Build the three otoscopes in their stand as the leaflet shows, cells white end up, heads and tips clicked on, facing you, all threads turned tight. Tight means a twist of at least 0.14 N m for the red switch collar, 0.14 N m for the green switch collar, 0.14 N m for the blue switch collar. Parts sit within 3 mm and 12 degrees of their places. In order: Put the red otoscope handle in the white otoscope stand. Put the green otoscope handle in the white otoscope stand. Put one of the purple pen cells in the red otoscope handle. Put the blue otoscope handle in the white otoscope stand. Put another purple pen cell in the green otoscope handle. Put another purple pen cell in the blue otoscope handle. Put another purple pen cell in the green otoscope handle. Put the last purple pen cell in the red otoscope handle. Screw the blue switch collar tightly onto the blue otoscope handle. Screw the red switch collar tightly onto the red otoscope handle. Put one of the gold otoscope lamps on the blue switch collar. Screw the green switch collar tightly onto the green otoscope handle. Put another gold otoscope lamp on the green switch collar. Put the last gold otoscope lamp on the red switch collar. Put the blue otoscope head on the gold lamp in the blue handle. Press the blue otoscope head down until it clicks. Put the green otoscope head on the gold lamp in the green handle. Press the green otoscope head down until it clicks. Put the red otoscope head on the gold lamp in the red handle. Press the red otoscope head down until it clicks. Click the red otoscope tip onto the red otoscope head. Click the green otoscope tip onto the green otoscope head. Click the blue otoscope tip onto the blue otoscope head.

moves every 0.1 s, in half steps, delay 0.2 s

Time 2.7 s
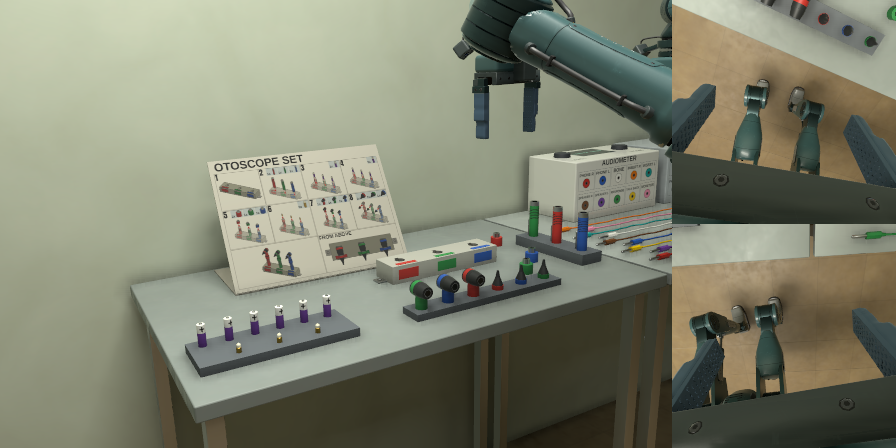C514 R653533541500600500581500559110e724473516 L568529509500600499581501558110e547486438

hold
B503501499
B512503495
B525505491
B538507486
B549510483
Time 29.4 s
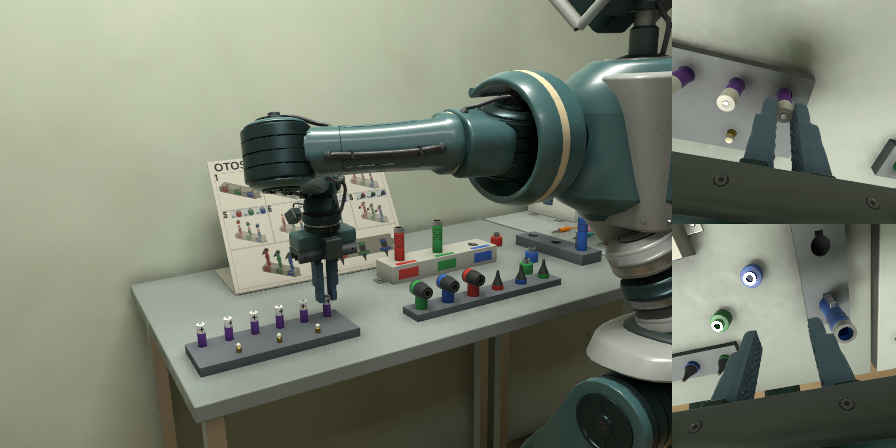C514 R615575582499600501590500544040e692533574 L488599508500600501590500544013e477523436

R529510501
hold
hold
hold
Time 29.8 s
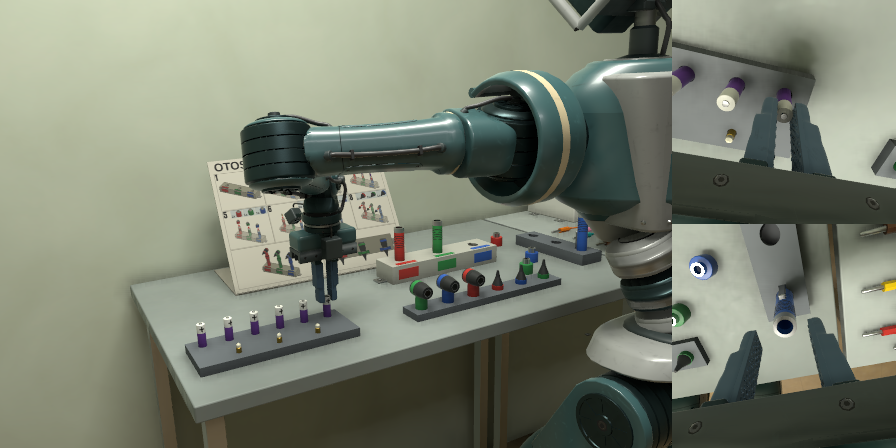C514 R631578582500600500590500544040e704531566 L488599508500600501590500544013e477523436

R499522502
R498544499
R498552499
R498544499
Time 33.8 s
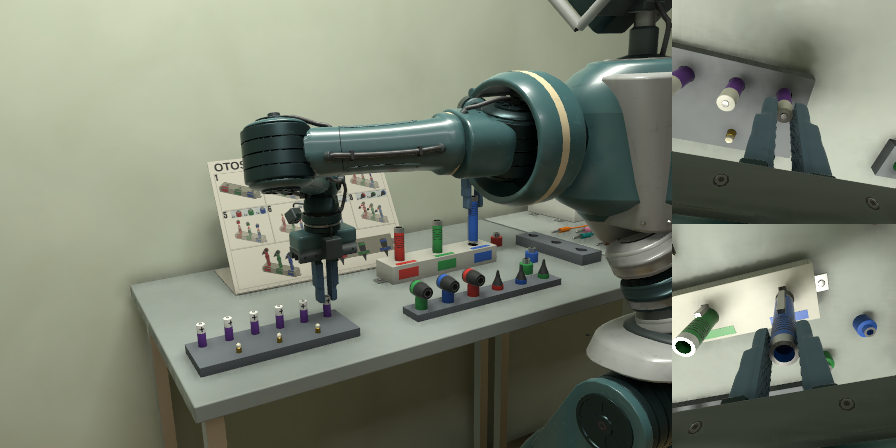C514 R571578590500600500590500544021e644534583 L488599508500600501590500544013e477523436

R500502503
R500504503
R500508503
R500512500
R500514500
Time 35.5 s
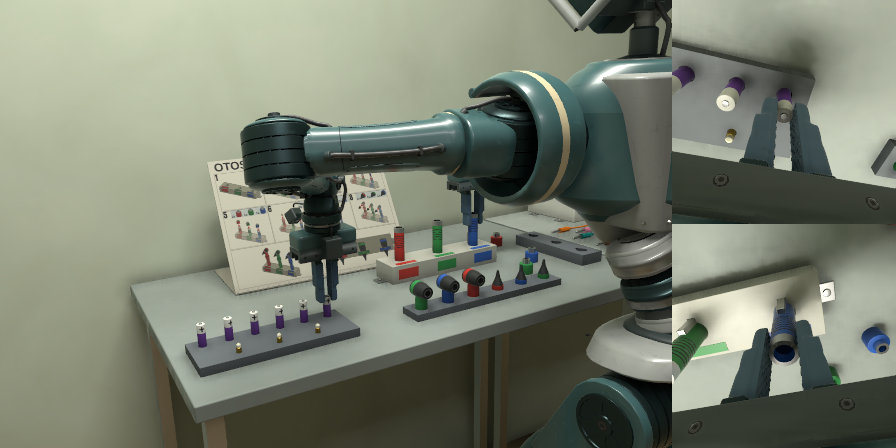C514 R571588590500600500590500544021e645539582 L488599508500600500590500544013e477523436

R500502500
hold
hold
hold
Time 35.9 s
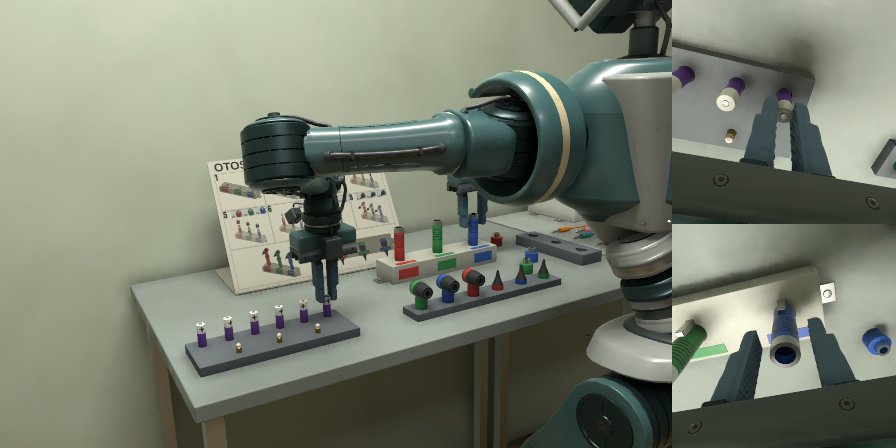C514 R571588590500600500590500544040e645539582 L488599508500600500590500544013e477523436

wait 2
R500478500 L502474504
R504454501500500500505 L507450510
R521438498 L525440536
R541440495 L542446564e488466573
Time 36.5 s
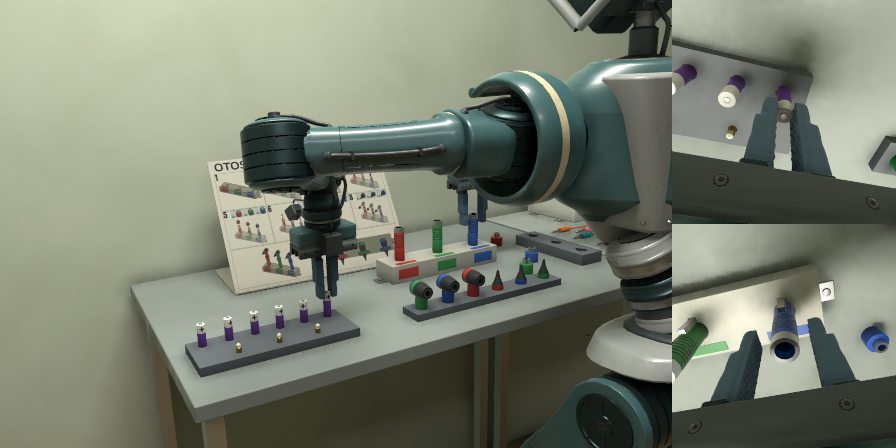C514 R571586590500600500590500544040e645538582 L488595509500600501590500544013e477523436

R569458494 L552452584e489456599
R590478492 L557460587
R602488491 L559464589
R603490489 L559464589
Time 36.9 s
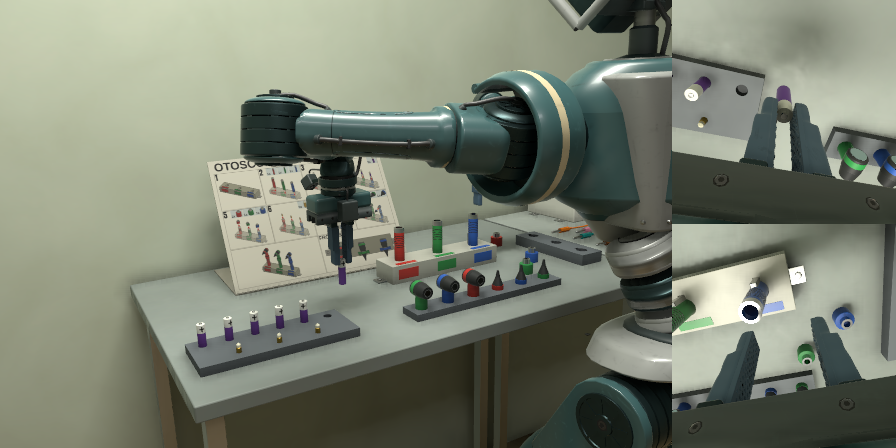C514 R579575589500600500590500544045e653533583 L495585520500600500590500544013e476516448

R603492489 L558464590
R603492489 L559464589e528468600
R597494490 L559464589
R592496491 L558462590
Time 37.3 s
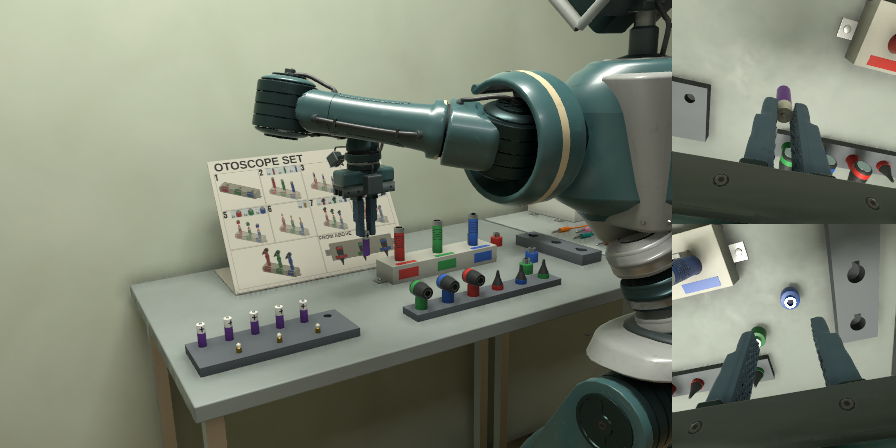C514 R603573587499600500590500544045e674533581 L510577541500600500590500544013e478510470

R572504494 L557464587
R549510494 L553470582
R525510496 L541486565
R508504499 L529502544
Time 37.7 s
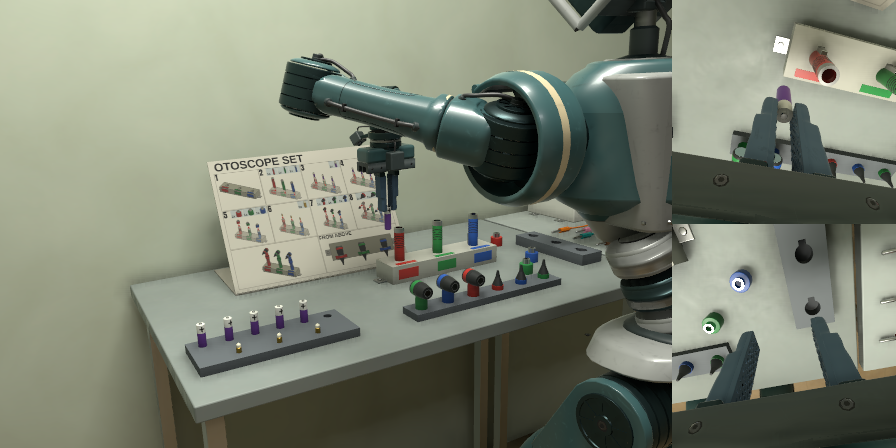C514 R620573585499600500590500544045e692532574 L522569559500600500590500544013e486505490

L513506522
L504502508
hold
hold
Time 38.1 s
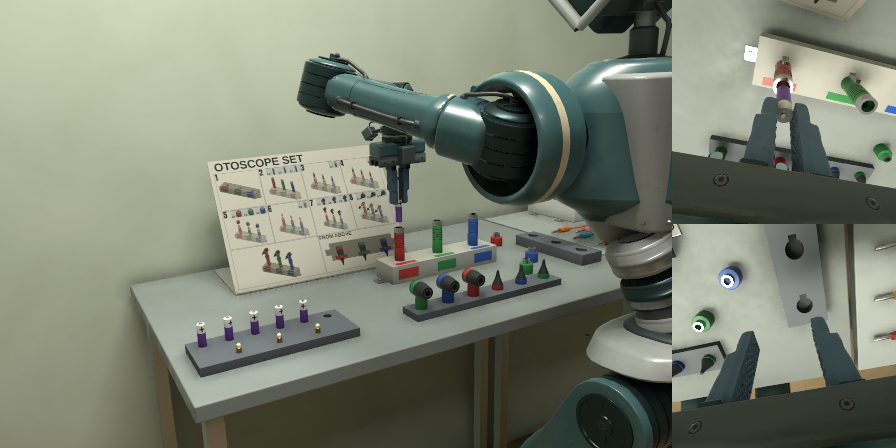C514 R623574585500600500590500544045e695532572 L527569568500600500590500544013e492505501

hold
L498508499498500499500
L497516498
L498518499498500499500
L500516500
L500514500
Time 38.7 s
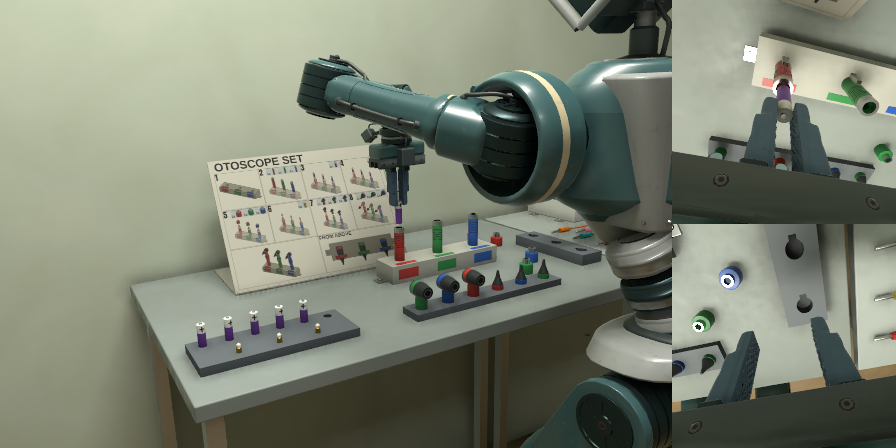C514 R622574585500600500590500544045e695532572 L527571567500600500590500544013e492506501

L500514500e502498501
L500510500
hold
hold
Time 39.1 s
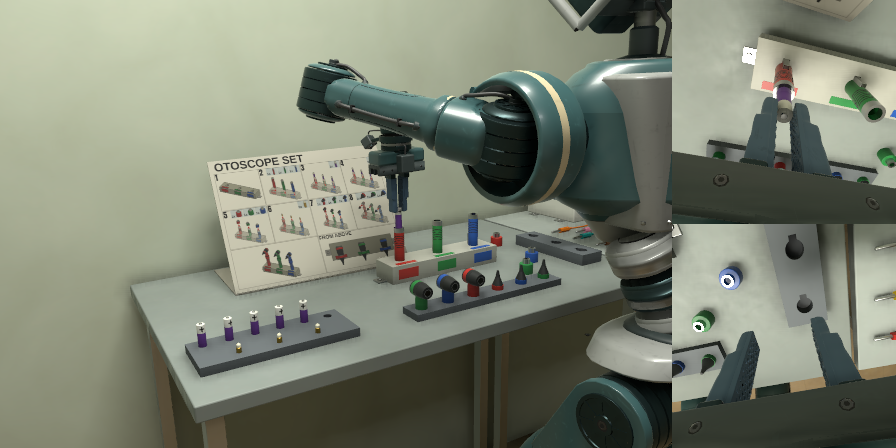C514 R622574585500600500590500544045e695532572 L527574567501600499590500544013e492507501

hold
L500514500
L500530500
L500538500
L500534500
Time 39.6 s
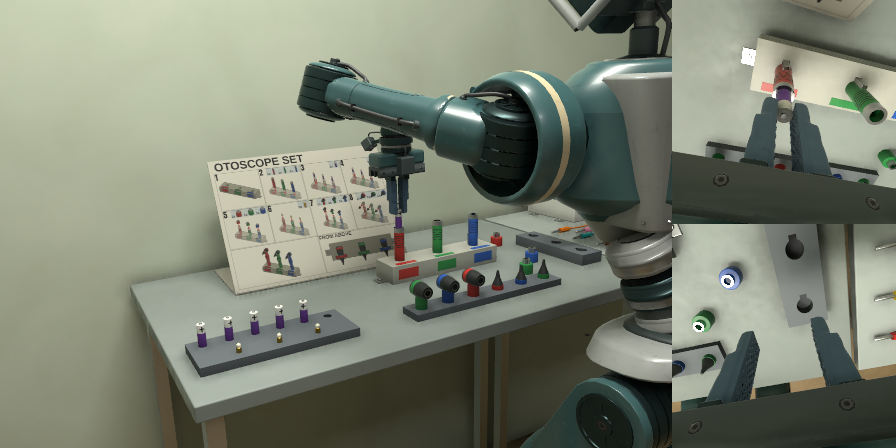C514 R622574585500600500590500544045e695532572 L527575567501600499590500544013e492507501

L498522499
L498508499500500500517
L500500500
hold
